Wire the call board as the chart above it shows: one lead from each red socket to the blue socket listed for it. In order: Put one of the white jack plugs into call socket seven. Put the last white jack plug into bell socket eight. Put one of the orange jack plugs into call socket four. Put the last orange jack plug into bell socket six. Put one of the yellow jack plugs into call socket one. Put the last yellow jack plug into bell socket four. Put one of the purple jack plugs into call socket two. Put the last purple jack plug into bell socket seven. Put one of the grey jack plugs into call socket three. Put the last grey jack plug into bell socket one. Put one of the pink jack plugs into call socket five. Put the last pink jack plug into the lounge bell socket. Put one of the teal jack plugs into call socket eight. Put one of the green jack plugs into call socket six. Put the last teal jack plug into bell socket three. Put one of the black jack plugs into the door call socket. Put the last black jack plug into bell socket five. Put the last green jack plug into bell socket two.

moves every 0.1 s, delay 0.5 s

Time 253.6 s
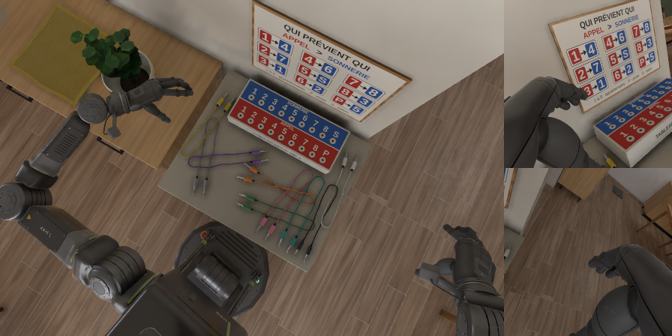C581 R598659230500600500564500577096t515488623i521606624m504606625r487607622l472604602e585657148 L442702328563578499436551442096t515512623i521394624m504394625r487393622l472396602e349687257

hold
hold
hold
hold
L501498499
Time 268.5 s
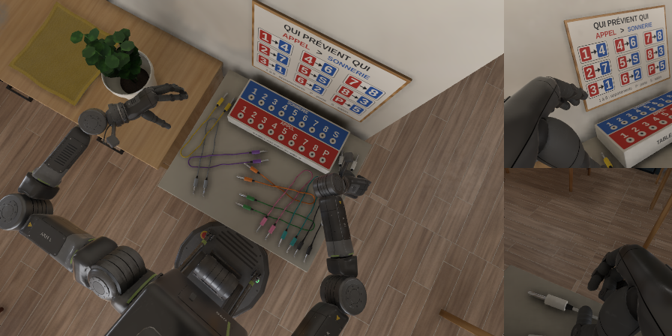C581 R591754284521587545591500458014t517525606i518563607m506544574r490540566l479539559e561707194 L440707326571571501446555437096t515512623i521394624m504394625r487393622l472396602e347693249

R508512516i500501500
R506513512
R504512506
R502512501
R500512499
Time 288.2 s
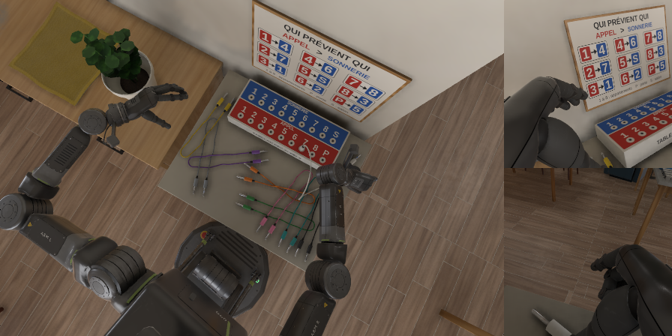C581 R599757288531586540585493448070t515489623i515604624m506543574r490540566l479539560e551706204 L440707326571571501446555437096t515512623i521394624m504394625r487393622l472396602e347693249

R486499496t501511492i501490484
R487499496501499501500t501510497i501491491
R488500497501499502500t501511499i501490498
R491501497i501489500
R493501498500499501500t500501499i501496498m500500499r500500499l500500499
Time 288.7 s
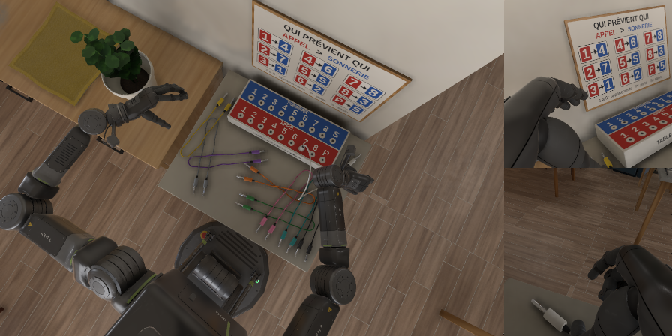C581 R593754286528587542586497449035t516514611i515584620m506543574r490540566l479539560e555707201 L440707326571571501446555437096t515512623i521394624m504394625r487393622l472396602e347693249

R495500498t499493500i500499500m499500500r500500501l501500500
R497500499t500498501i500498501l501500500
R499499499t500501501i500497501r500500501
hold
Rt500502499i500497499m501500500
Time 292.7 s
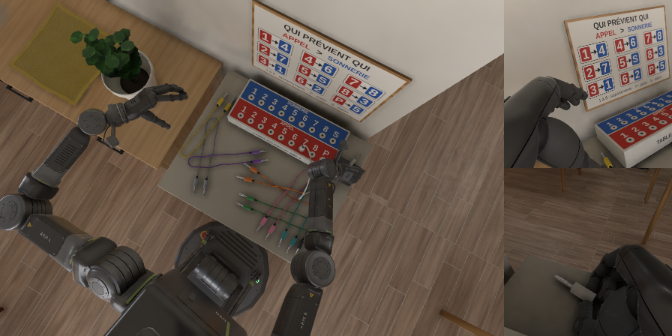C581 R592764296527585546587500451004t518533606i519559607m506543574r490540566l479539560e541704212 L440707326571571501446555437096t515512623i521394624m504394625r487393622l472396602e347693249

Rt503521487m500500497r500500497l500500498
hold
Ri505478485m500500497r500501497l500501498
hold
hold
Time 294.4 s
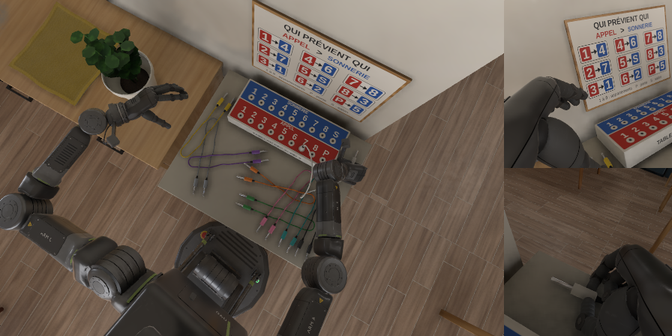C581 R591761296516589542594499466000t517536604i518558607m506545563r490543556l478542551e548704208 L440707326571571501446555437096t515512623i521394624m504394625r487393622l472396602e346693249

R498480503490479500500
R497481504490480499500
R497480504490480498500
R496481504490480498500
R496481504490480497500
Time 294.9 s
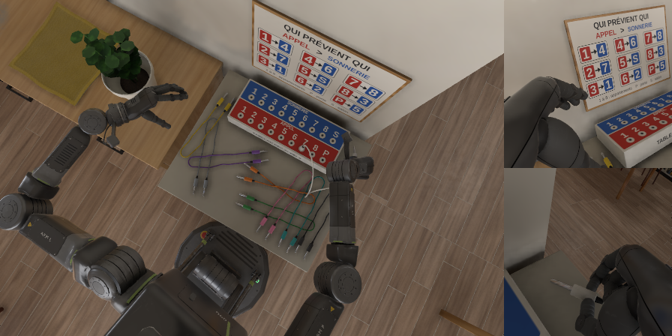C581 R590751297499596527600500503002t517535605i518558608m506546562r490543555l478542550e555698204 L440707326571571501446555437096t515512623i521394624m504394625r487393622l472396602e347693249

R495482504490480496500
R495482505491480495500
R494482505491480495500
R493482505491479494500
R493483505491480494500
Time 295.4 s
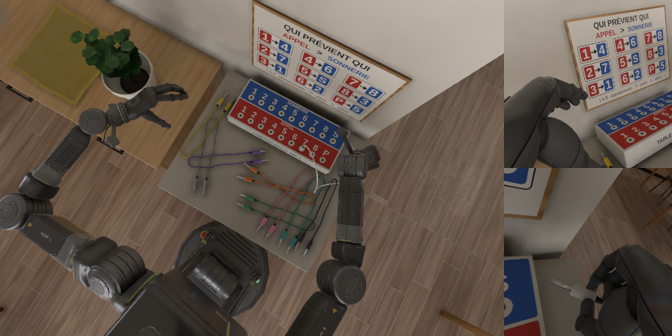C581 R588741299495600507592501539002t517535605i518558608m506546562r490543555l478542550e555691206 L440707326571571501446555437096t515512623i521394624m504394625r487393622l472396602e347693249

R493483506492480493500
R492483506493480492500
R491483506494480492500
R491485506494480492500
R490485506494480491500e496490503
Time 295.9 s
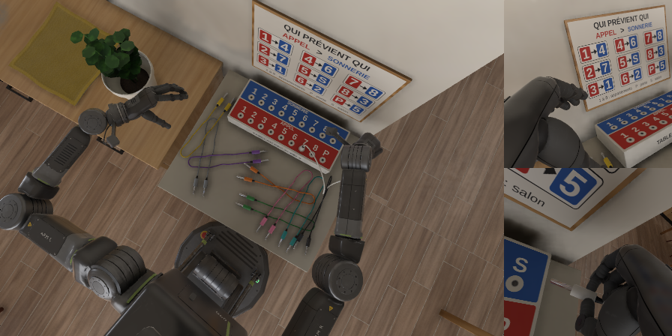C581 R586733302504600491574503567002t517535605i518558608m506546562r490543555l478542550e551684211 L440707326571571501446555437096t515512623i521394624m504394625r487393622l472396602e347693249

R489485506495480491500
R489486507496480491500
R488487507496480490500
R487488507497480490500
R487489508498480490500
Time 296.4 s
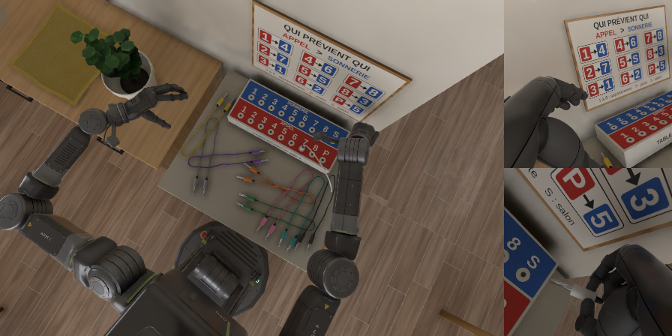C581 R582724306526595483541505591002t517535605i518558608m506546562r490543555l478542550e547680214 L440707326571571501446555437096t515512623i521394624m504394625r487393622l472396602e347693249

R488491508499480490500
R487492508499480490500
R486495508500480489500
R486497509501480489500
R487501509501481490500
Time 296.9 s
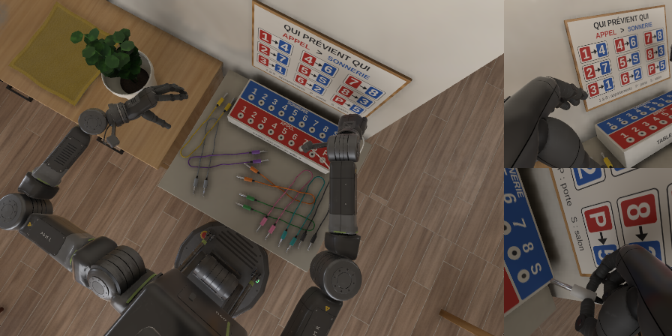C581 R576718310546588489510507599002t517535605i518558608m506546562r490543555l478542550e548677213 L440707326571571501446555437096t515512623i521394624m504394625r487393622l472396602e347692249

R487504508502481490500e506504496
R488509507503480490500
R491512505504480490500
R493516502505480491500
R496518500505480491500
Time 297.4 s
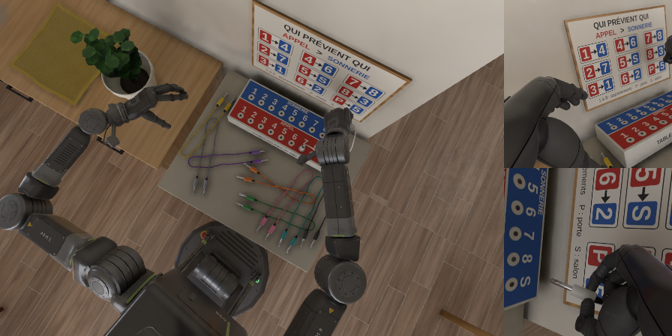C581 R570714316564577509474510596002t517535605i518558608m506546562r490543555l478542550e551678211 L440707326571571501446555437096t515512623i521394624m504394625r487393622l472396602e347692249

R499519498506480491500t502509496r500500501l501500501
R500518497507480491500
R501518496507481492500
R501517496506483494500
R502514497506485495500
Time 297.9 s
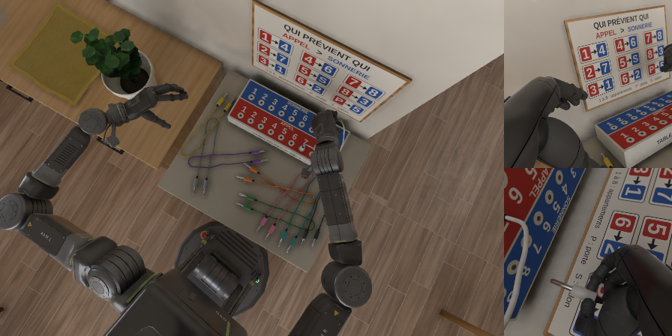C581 R564721321568561541441513579002t517535605i518558608m506546562r490543555l478542550e556684207 L440707326571571501446555437096t515512623i521394624m504394625r487393622l472396602e347693249

R502510498505488496500
R502507498504492497500
hold
hold
hold
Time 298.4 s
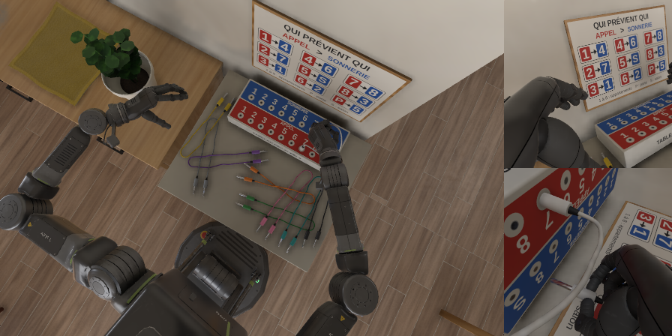C581 R563730321556545569419515557002t518535605i518558608m506546562r490543556l478542551e563691200 L440707326571571501446555437096t515512623i521394624m504394625r487393622l472396602e347693249

hold
R500491499e501491501
R500483499
R500476499
R500474498t501511496i502488494
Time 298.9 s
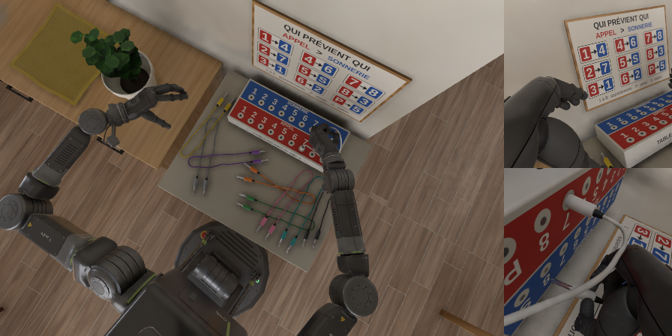C581 R564733321551540576414515549002t518535605i518558608m506546562r490543556l478542551e564695198 L440707326571571501446555437096t515512623i521394624m504394625r487393622l472396602e347693249

R501471498
R500474499
R500479499
R500483499
R500490499
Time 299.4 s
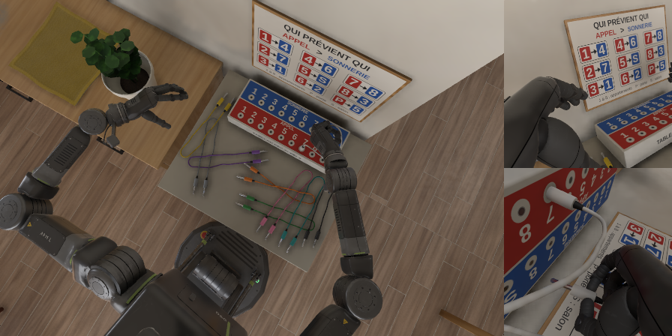C581 R563726321551540576414515549002t518535605i518558608m506546562r490543556l478542551e565690197 L440707326571571501446555437096t515512623i521394624m504394625r487393622l472396602e347692249

R500496499
hold
hold
R500500498500500503500
R500503498500500506500
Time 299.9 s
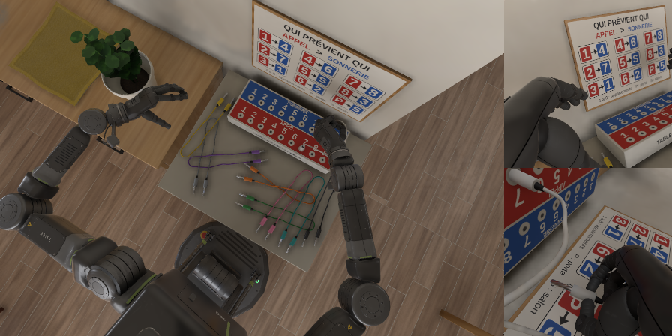C581 R564715321551540576414515549002t517535605i518558608m506546562r490543556l478542551e567684197 L440707326571571501446555437096t515512623i521394624m504394625r487393622l472396602e347692249

R500509498500500508500
R499514498500500508500
R499520499
R500525499e496514502
R500525499e495513502
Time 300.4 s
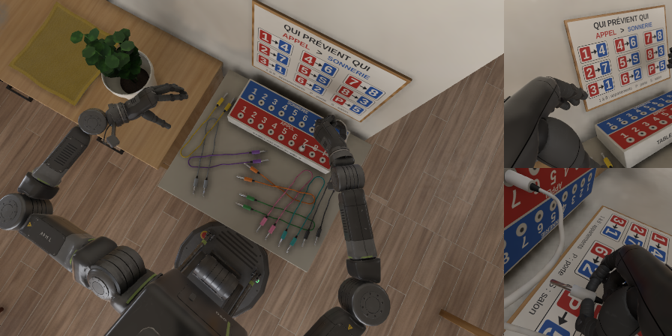C581 R563715321550542576414513549002t517535605i518558608m506546562r490543556l478542551e567684197 L440707326571571501446555437096t515512623i521394624m504394625r487393622l472396602e347692249

R500521499e495513502
R500517499e495512502
R501514498e496509501
R501507498500500501500e498504501
Re499501501
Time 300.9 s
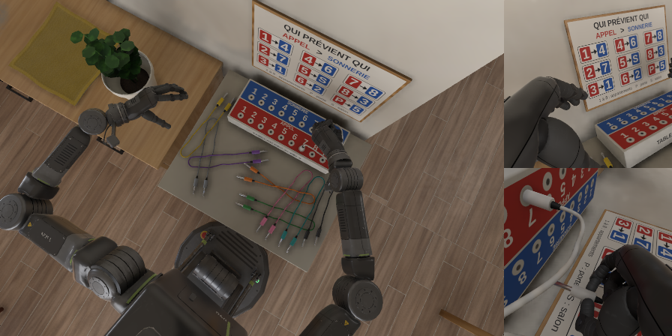C581 R563726321546546576413506549002t517535605i518558608m506546562r490543556l478542551e565692197 L440707326571571501446555437096t515512623i521394624m504394625r487393622l472396602e347693249

R500499499
hold
hold
hold
R500500499
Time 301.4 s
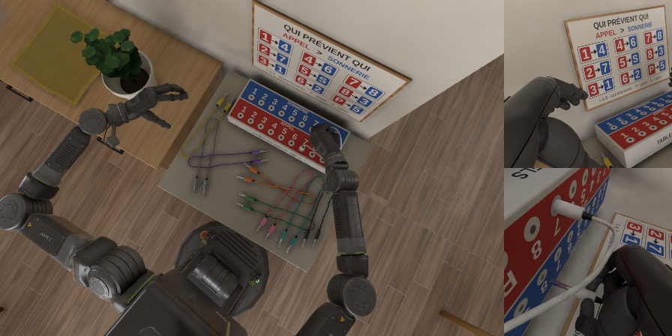C581 R563733321546546576413505549002t517535605i518558608m506546562r490543556l478542551e563697197 L440707326571571501446555437096t515512623i521394624m504394625r487393622l472396602e347693249

R500502499501500500500
R500504499
R500506499
R500506499
R501505498
R501503498
hold
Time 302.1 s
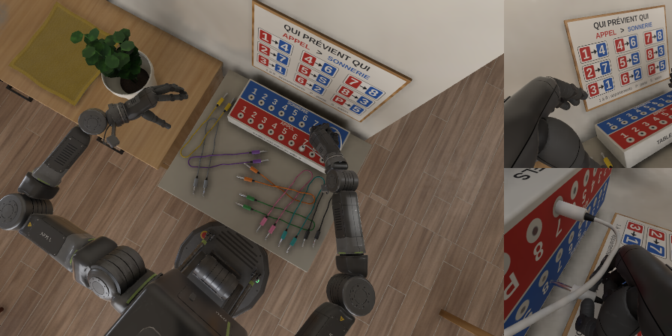C581 R563734321546546576413505549002t517535605i518558608m506546562r490543556l478542551e563697197 L440707326571571501446555437096t515512623i521394624m504394625r487393622l472396602e347693249

R500499499
hold
hold
hold
R500502499
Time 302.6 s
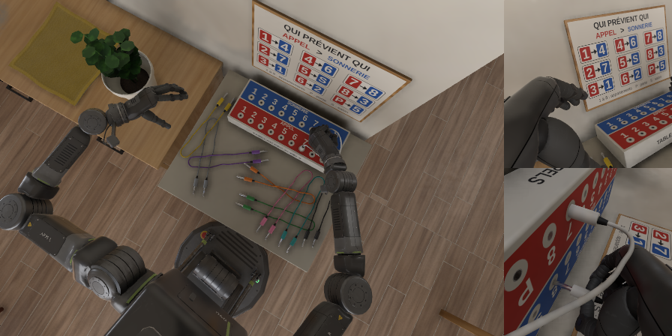C581 R563737321546546576413504549002t517536605i518558608m506546562r490543556l478542551e562700197 L440707326571571501446555437096t515512623i521394624m504394625r487393622l472396602e347693249

R500506499
R501508499
R502508498
R502510497t503514493i503485491
R502512497t503516491i503483489
R503511498t503518490i504481487
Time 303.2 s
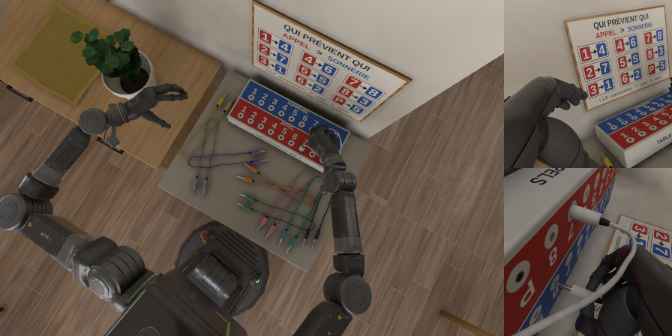C581 R563738321546546576413505549002t517536605i518558608m506546562r490543556l478542551e562700197 L440707326571571501446555437096t515512623i521394624m504394625r487393622l472396602e347693249

R504514497t504520488i504479485
R504517497499500500500t505522487i505477483
R504518497t505523486i505476482
R503514497i506476482
R503509497
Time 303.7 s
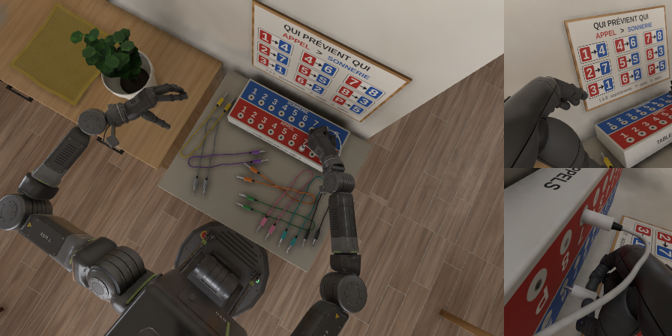C581 R563741321546545577413504549001t517536605i519558608m506546562r490543556l478542551e560703197 L440706326571571501446556437096t515512623i521394624m504394625r487393622l472396602e347693249

hold
hold
R502504498
R501500499t504518490i504481488
R501499499t501506497i501493497
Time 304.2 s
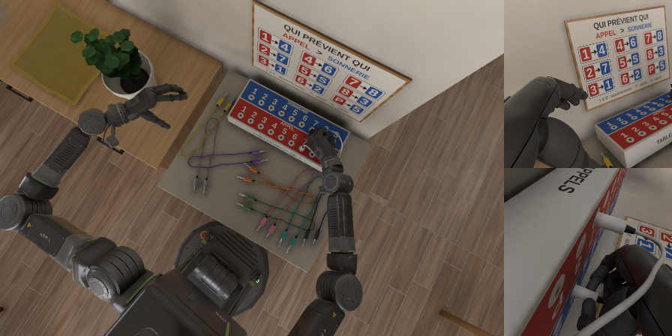C581 R563744321545545577413503549001t516537605i518559608m506546562r490543556l478542551e559707197 L439706326571571501446556437096t515512623i521394624m504394625r487393622l472396602e346693249

Rt499500500i500501500
Rt499499500
Rt500498500i500501499
Rt500497500i500501499
Rt500494501i499505499m500499502r500499501l500499501
Rt501494501m500498506r500500503l501498504
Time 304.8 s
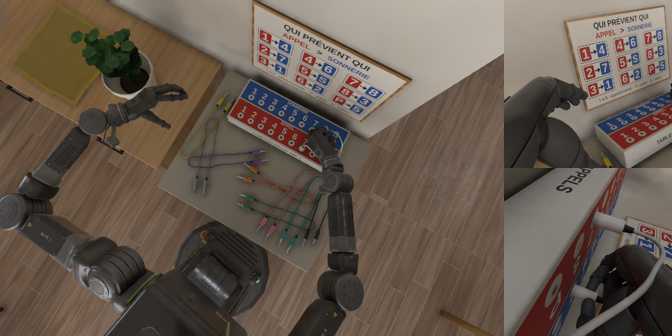C581 R563744321545546576413504549001t516536605i518559608m506546562r490543556l478542551e559706197 L440707326571571501446555437096t515512623i521394624m504394625r487393622l472396602e347693249

Rt501497501m500498507r500499504l500499503
Rm500499507r500497505l501498505
R499498499t501500500i500499500m500500506r500498505l500500503
R498493496i500499500r500499505l500500503
R497487493l500500502
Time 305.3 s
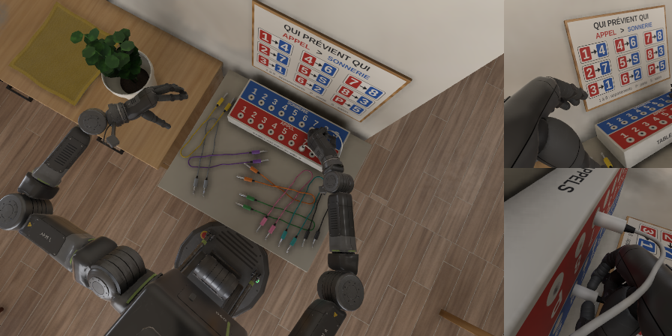C581 R563744321546546576413504549007t516532605i518563608m506545563r490543556l478542551e559706197 L440707326571571501446555437096t515512623i521394624m504394625r487393622l472396602e347693249

R496482490m500500501r500500502e516481492
R494481489m500500501e517477492
R495483490r500500501l501500501e513481493
R496488492e509486495
R497492495l500499501e505491497
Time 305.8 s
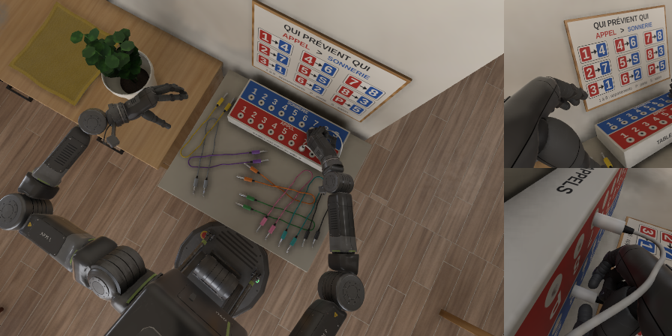C581 R563743321546546576413504549011t517529606i517565608m506543573r490540564l478540557e560705197 L440707326571571501446555437096t515512623i521394624m504394625r487393622l472396602e347693249

Rl500499501
hold
hold
R495491492
R488484484498501502500
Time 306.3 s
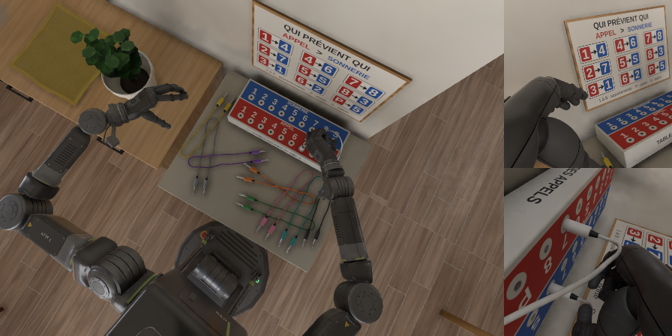C581 R560735316546545576413504549011t517529606i517565608m506543574r490540566l479540559e568695193 L440706326571571501446555437096t515512623i521394624m504394625r487393622l472396602e347693249

R483482481494506505500
R479485481489511508500
R478487481486514510500
R477490482486516512500
R476494482486517514500
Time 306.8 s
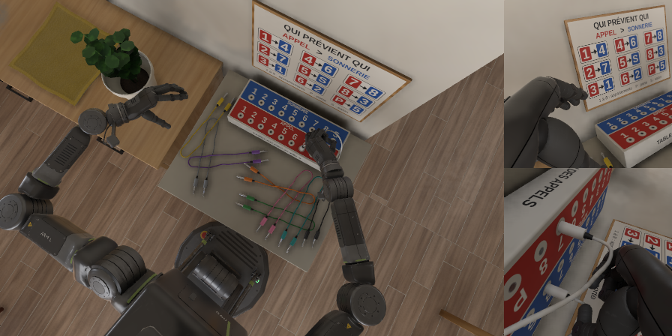C581 R559733315546546576413504549011t517529606i517565608m506543574r490540566l479539560e569693192 L440707326571571501446555437096t515512623i521394624m504394625r487393622l472396602e347693249

R475497482486516515500
R475499483487516515500
R476501484488516516500
R476504485490516517500
R476506484490516517500e493502507
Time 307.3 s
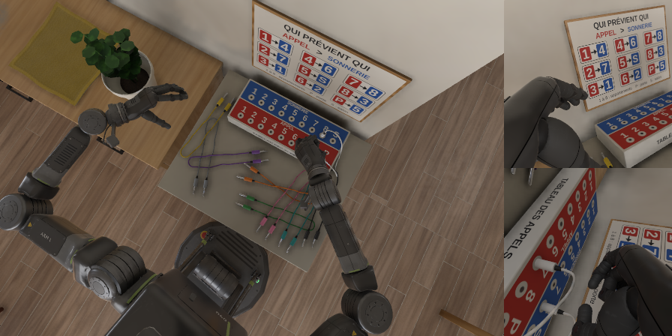C581 R550727305550563559422504562011t517529606i517565608m506543574r490540566l479539560e571692190 L440707326571571501446555437096t515512623i521394624m504394625r487393622l472396602e347693249

R476507485491516518500
R477508485492516518500
R478511485493516519500
R478511486495516519500
R479513486496516519500
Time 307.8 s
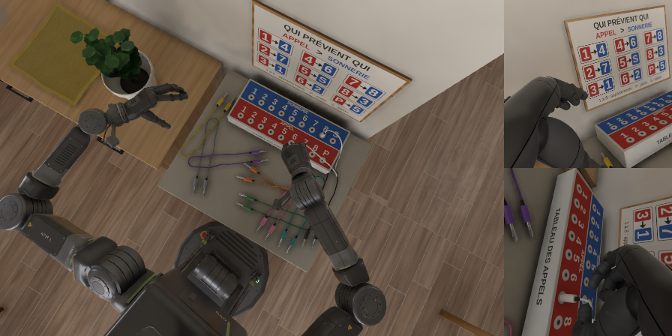C581 R535728294540589524446501584011t517529606i517565608m506543574r490540566l479539560e567692195 L440707326571571501446555437096t515512623i521394624m504394625r487393622l472396602e347693249

R479515487497516519500
R480517488498516519500
R481519488499516520500
R483522488500516520500
R484523490501516519500
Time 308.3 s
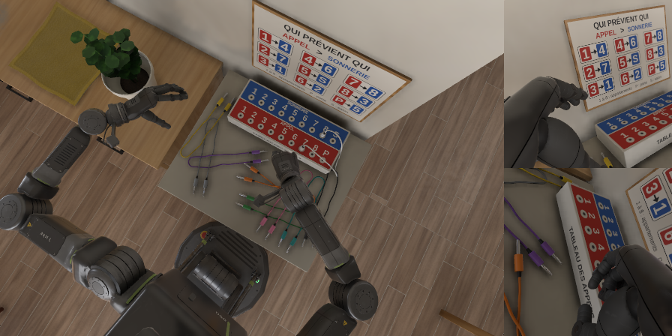C581 R521734286511599503472500596011t517529606i517565608m506543574r490540566l479539560e565698195 L440707326571571501446555437096t515512623i521394624m504394625r487393622l472396602e347692249

R487522493502514517500e493528483
R490520495502512515500e493524483
R494518497502510512500e493521486
R496514498502508509500
R499507499
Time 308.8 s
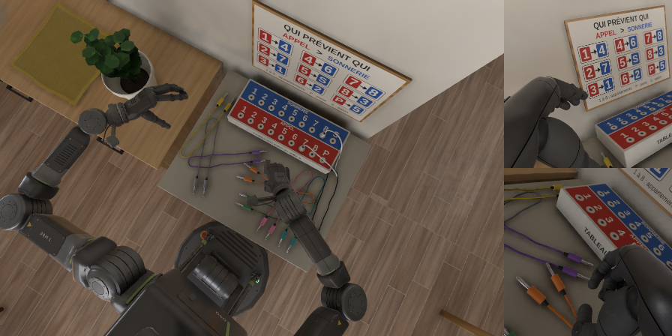C581 R509744279475597501502500600011t517529606i517565608m506543574r490540566l479539560e563713188 L440707326571571501446555437096t515512623i521394624m504394625r487393622l472396602e347692249

hold
R501499500500500500500
hold
R499500500
R494503501
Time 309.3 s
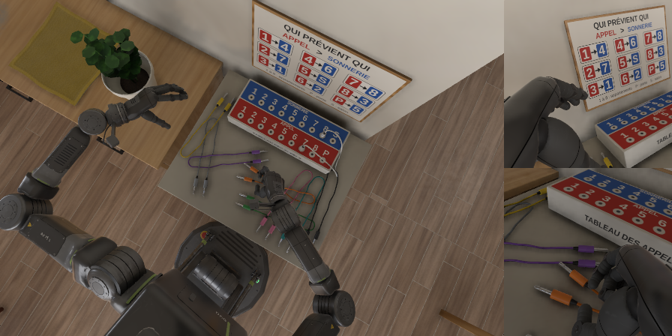C581 R503753277454588511523500597011t517529606i517565608m506543574r490540566l479539560e559726180 L440707326571571501446555437096t515512623i521394624m504394625r487393622l472396602e347693249

R487506503500501500500
R483510504
R483513504500501500500
R487513503
R493511501
R497508498
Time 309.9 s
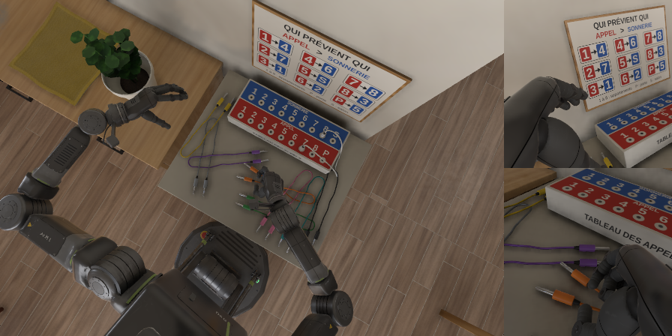C581 R502755278452587512525500597011t517529606i517565608m506543574r490540566l479539560e558727180 L440706326571571501446555437096t515512623i521394624m504394625r487393622l472396602e347693249

R499505496
R499505494
R498506493
R500506497
R502505502
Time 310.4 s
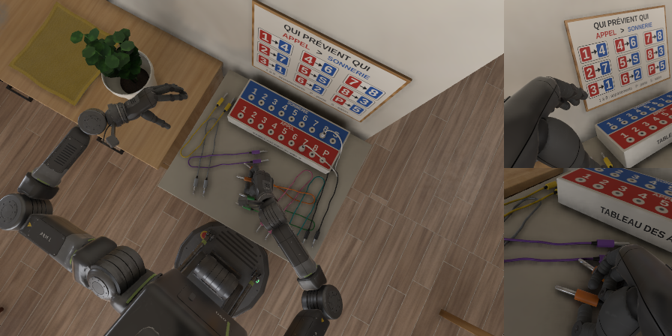C581 R494761280452587513526500597011t517529606i517565608m506543574r490540566l479539560e552731182 L440707326571571501446555437096t515512623i521394624m504394625r487393622l472396602e347693249

R501505503
Rt500505500i501495500
hold
hold
Ri499502501
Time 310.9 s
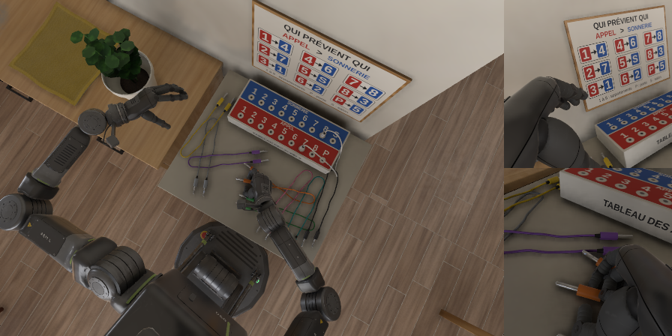C581 R494764278452587513526500597011t517529606i517565608m506543573r490540566l479539560e552733180 L440706326571571501446556437096t515512623i521394624m504394625r487393622l472396602e347693249

Rt499502501
Rt499502501
Rt499503501
Rt500502499i501497499
R502504500t501512494i503487494m500500498r500500497l500501498
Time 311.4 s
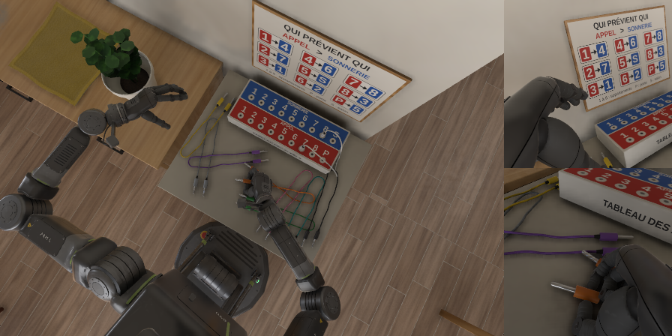C581 R494764279452587513526500597005t519532606i519561607m506543573r490540566l479539560e551732181 L440706326571571501446556437096t515512623i521394624m504394625r487393622l472396602e347693249

Rt502520487i504480488m500500497l501500497
Rt502522486i504480487m500500497r500500497l501501497
Rt502522486i503480487m500500497r500500497l501501497
Rt503521487m500500497r500500497
Rm500500497r500500497l500500498
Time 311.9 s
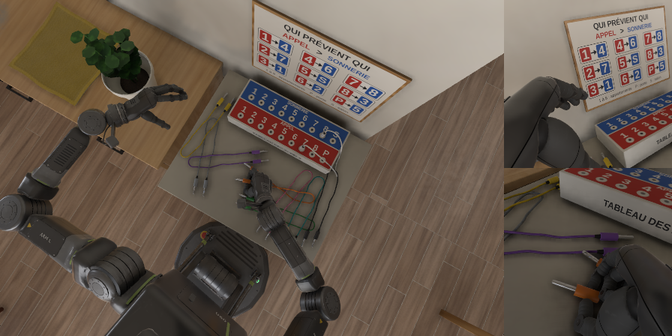C581 R493764278452587513526500597003t518535606i518562607m506543573r490540566l479539560e551732181 L440706326571571501446556437096t515512623i521394624m504394625r487393622l472396602e347693249

Rm500500497r500500497l500500498
R502500500499499499500
R502494501499497496500m500500497r500501497l500501498
R502488503498494492500
R501481505498492490500t502517490i504482489m500501497r500501498l500501498
